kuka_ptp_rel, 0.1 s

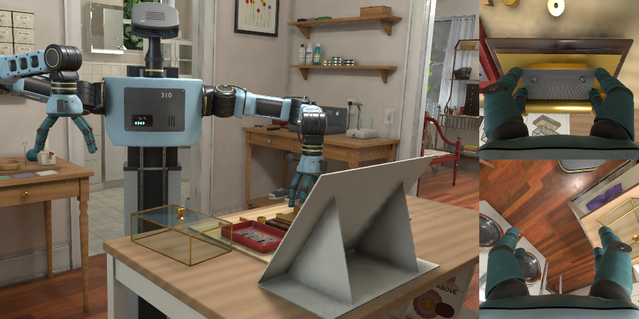R joints 113 56 -97 106 -74 98 144, 447 -235 241, 0 0 -100, 7 100 0, 112, tips 19 -66 131, 19 66 131, -19 66 131, -19 -66 131. L joints 66 76 -69 96 -97 88 142, 463 425 87, 3 1 -100, -54 84 -1, 105, tips 18 59 131, 19 -62 131, -19 -61 131, -19 58 131. Torso joints 676. Base. Camera 1703 -63 435, -96 21 -18, 21 98 3

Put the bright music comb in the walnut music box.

R: PTP_REL {A1 -0.02, A2 -0.07, A3 -0.01, A4 -0.09, A5 0.00, A6 0.00, A7 -0.03}
L: PTP_REL {A1 -0.02, A2 -0.22, A3 -0.02, A4 -0.26, A5 -0.07, A6 -0.02, A7 -0.06}
L: GRIP(80.6)
L: SET_thumb({thumb_x 0.0, thumb_y 7.9, thumb_z -1.2})
L: SET_index({index_x 0.0, index_y -11.6, index_z -1.4})
L: SET_middle({middle_x 0.0, middle_y -10.1, middle_z -2.1})
L: SET_ring({ring_x 0.0, ring_y 10.2, ring_z -0.8})
